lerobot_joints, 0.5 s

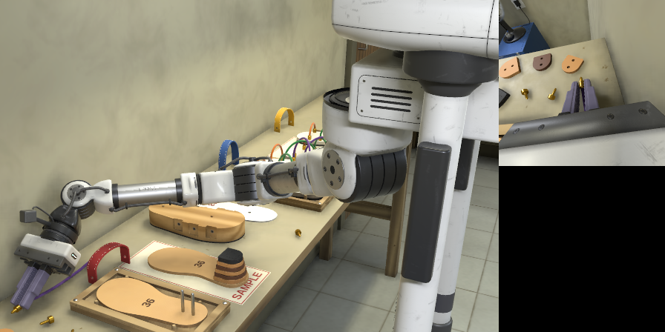R joints 39 64 -85 79 -67 61 -69, 805 204 28, -5 82 -57, 100 6 1, 11. Torso joints 669. Base. Camera 20 824 659, 42 -83 -37, -89 -45 0
{"j1.pos": 39.2, "j2.pos": 64.0, "j3.pos": -84.9, "j4.pos": 78.8, "j5.pos": -66.6, "j6.pos": 61.4, "j7.pos": -68.8, "grip.pos": 10, "t1.pos": 668.5, "forward.pos": 0.0, "left.pos": 0.0, "turn_left.pos": 0.0}

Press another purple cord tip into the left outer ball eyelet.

{"j1.pos": 42.9, "j2.pos": 75.5, "j3.pos": -84.0, "j4.pos": 87.7, "j5.pos": -67.8, "j6.pos": 64.6, "j7.pos": -54.8, "grip.pos": 0, "t1.pos": 668.6, "forward.pos": 0.0, "left.pos": -0.1, "turn_left.pos": 0.0}
